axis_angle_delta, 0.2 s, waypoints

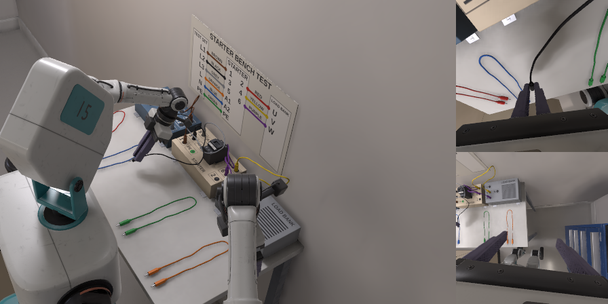R 385 -216 404, 22 17 -96, -13 -97 -20, 128. L 430 457 72, -51 9 -86, -18 -98 0, 13. Base. Camera -58 -731 1309, 43 59 -68, 85 -51 10

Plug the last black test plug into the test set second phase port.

right position: 0.0 0.0 0.0
left position: 2.0 1.3 1.9; rotation: -0.05 -0.71 0.71 9.2; gripper: 0.0
base: 0.0 0.0 0.0
